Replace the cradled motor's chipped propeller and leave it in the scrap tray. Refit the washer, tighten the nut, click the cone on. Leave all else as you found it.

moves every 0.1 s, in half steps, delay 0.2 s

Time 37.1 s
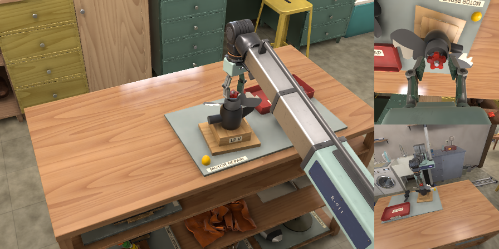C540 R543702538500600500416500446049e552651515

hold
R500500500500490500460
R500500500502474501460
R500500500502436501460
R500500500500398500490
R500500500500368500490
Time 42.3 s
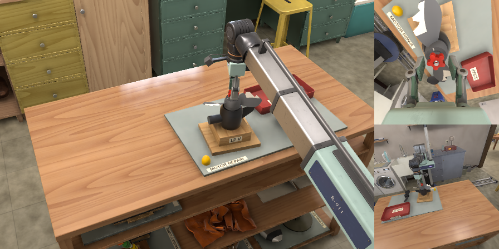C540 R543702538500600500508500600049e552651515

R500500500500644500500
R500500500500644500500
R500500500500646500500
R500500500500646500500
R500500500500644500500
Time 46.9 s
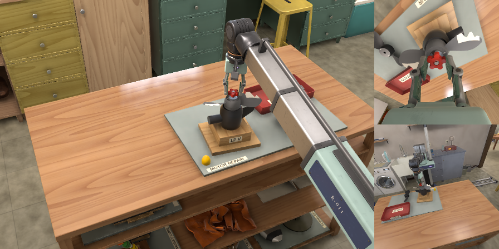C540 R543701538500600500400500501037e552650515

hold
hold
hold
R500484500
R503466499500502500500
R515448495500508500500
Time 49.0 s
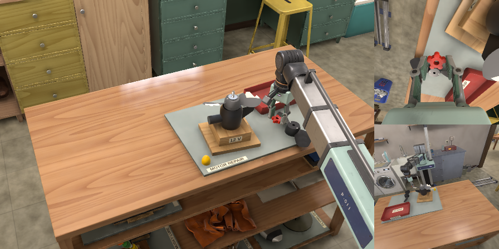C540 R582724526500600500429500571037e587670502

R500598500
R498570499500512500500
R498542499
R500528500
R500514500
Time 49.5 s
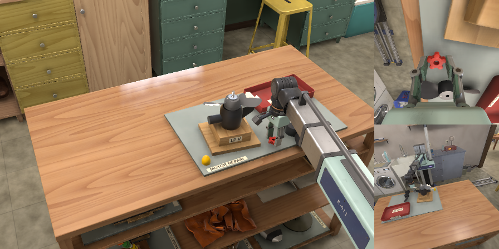C540 R583748526500600500452500588037e587690502

hold
hold
R500502500501500498512
hold
hold
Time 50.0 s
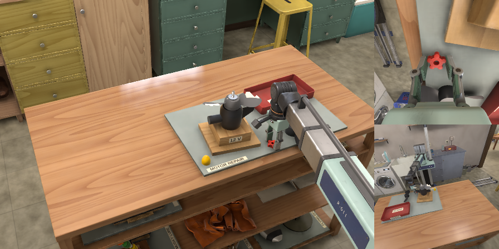C540 R583751526499600500453500588037e588693502

hold
R500500500
hold
R500488500500500500496
R500464500
R500432500
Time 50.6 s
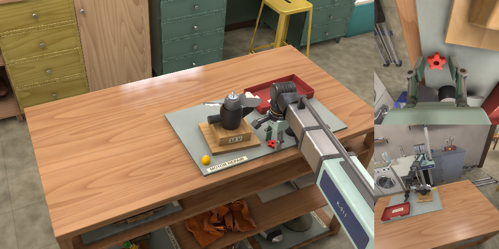C540 R583751526500600500453500588049e587693502

R500400500500502500500
R500378500
R500366500499504502500
R497364501499504502500
R494364501500504500500
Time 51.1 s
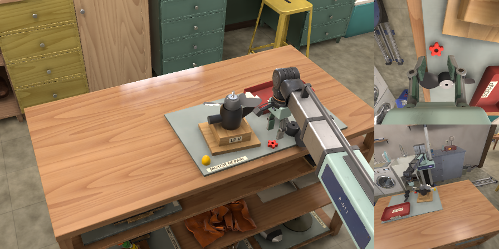C540 R583734526500600500454500589045e587681501

R482366505500504500500
R470368509500504500500
R450378515498504499500
R428390522498504499500
R408410528498504499500
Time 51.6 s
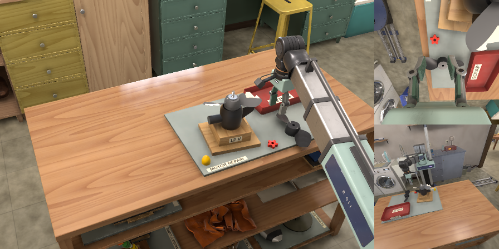C540 R580706527500600500456499590045e586658503

R392430534500504500500
R382454535500504500500
R375472537499504502500
R384498534499504502500
R405530528499504502500
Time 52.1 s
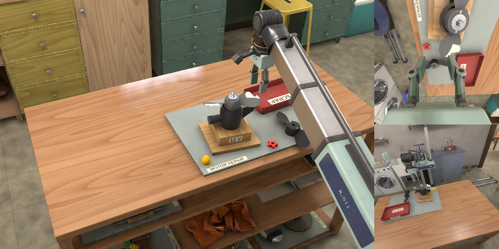C540 R559690533501600500459500591045e569641509

R432560520502504501500
R461580512502504501500
R482576505
R494558501
R498536499
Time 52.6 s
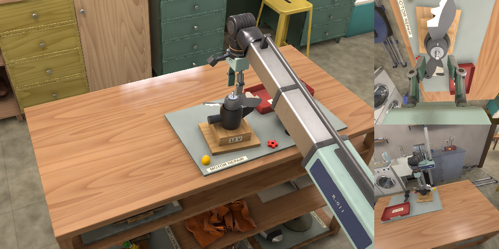C540 R543699538500600500462500592045e552646515

hold
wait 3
R500500500500500500460
R500500500500500500460
R500500500500500500460
hold
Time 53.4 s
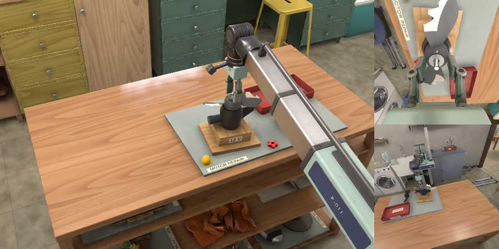C540 R543705538500600500462500592045e552653515

R500500500500500500466
hold
R500492500
R500478500
R501456498
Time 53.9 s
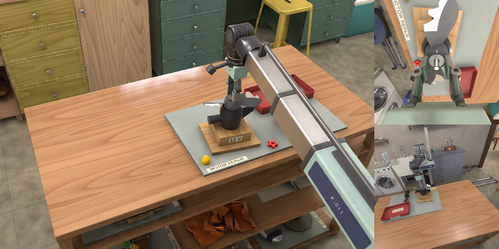C540 R543705538500600500462500593030e552653515

R501436496500504500500
R498430477500516500500
R496442447498536499500
R494472415498556499500
R494504393500572500500
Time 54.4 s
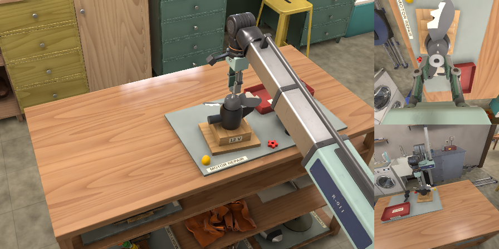C540 R543695536500600500466500594030e552646514

R494542389500580500500
R495572399500582500500
R496598416499582502500
R497614436499584502500
R496624455499584502500
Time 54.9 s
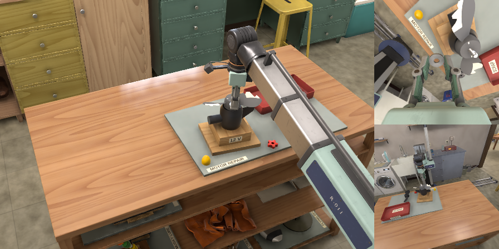C540 R542700515500600500517500599030e552648495

R496630469500584500500
R497634479500584500500
R499634487500584500500
R500630493500574500500
R501622496500558500500
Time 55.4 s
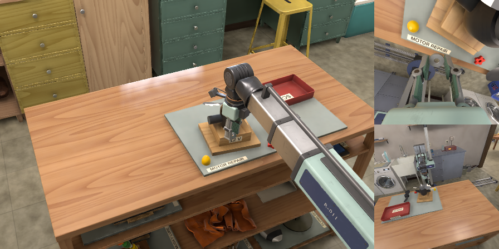C540 R541726507500600500570500572030e552670485

R501604498500538500500
R501576498
R500550500
R500530500
R500518500
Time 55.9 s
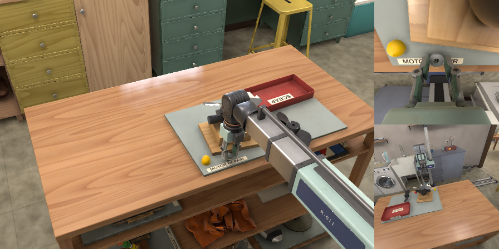C540 R541748506500600500589500545030e552690484

hold
hold
hold
R500502500500500500514
hold
hold
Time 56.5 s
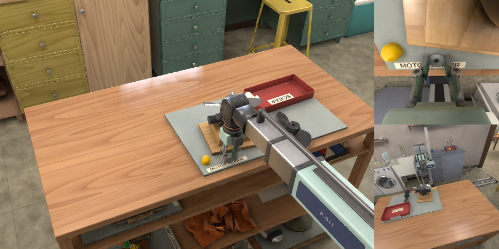C540 R541751506500600500589500545030e552693484

hold
hold
hold
R500486500500500500529
R500464500500498500500
R500430500500488500500
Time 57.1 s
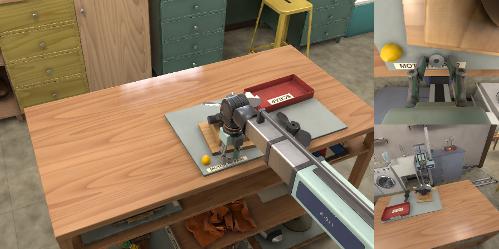C540 R541751506500600500589500545048e552694484

R500400500500468500500
R500378500500450500500
R502368501500436500500
R501364506500428500500
R501364513500424500500
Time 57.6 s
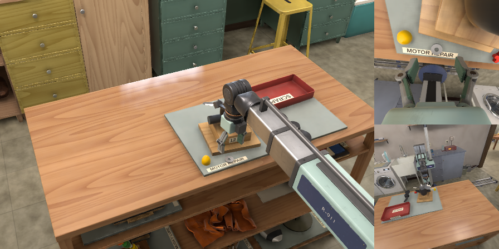C540 R541734506500600500580500560074e552681484

R502366526498422499500
R503372543498422499500
R503384564498422499500
R504404589500422500500
R506430607500422500500
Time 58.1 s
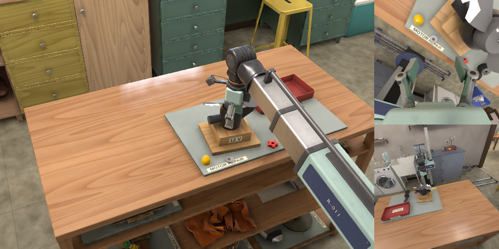C540 R542707511500600500538500593074e552658488

R507462620500422500500
R507500610500428500500
R505542587500442500500
R503572557500460500500
R502588530
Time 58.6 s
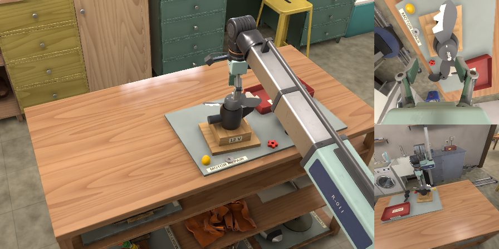C540 R542697532500600499485501599074e552646509

R501582510503490499500
R501562503
R501536498
R500516500500500500500
hold
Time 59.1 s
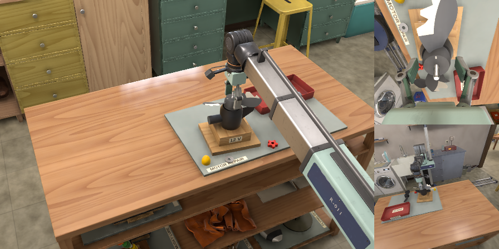C540 R543712538500600500471500596074e552659515

hold
R500500500500500500460
R500500500500500500460
R500500500500500500460
R500500500500500500460
R500500500500500500460
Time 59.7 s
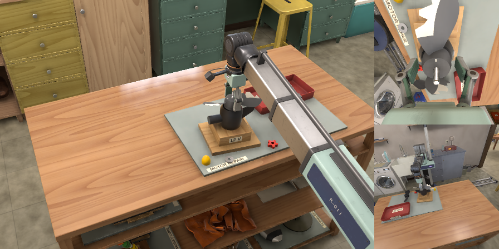C540 R543713538500600500471500596072e552660515

R500500500500500500490
R500498500500500500490
R500486500500500500490
R500468500
R500436500
R500412500
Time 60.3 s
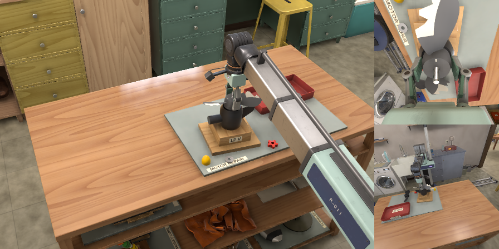C540 R543712538500600500471500596057e552660515

R504400505
R511404512
R534428536500498500500
R558456565500496500500
R578480585500494500500
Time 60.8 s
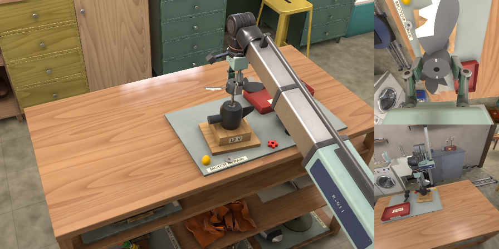C540 R544695539500600500471500596057e552646516

R588496596500492500500
R594506600
R595510603500494500500
R595516603500494500500
R593520602500492500500
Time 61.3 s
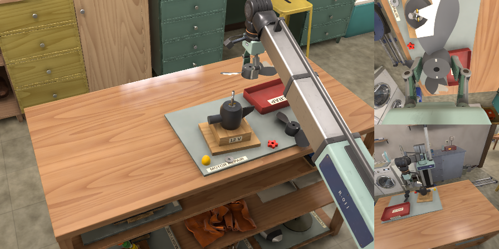C540 R560692557500600500467500594057e565641531

R593528599501492498500
R591534598501492498500
R589544597
R587554593502494501500
R582568590502494501500
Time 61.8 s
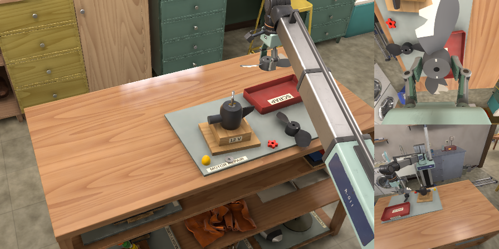C540 R579697578500600499462501593057e581645552

R576578581500492500500
R567592573501494498500
R558606562501494498500
R545618549500494500500
R530622534500492500500
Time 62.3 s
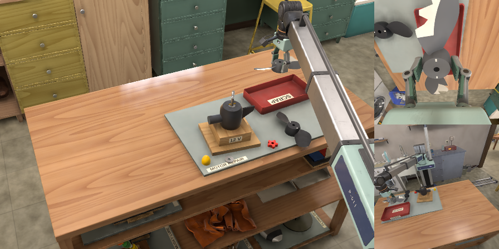C540 R595713595500600500458500591057e596657570

R518612519
R511592509
R505556503502498501500
hold
R500506500500498500500
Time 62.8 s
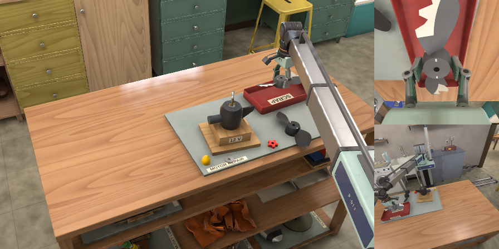C540 R600735601500600499455500589057e601678576

hold
hold
R498516499
R498532499
R500550500
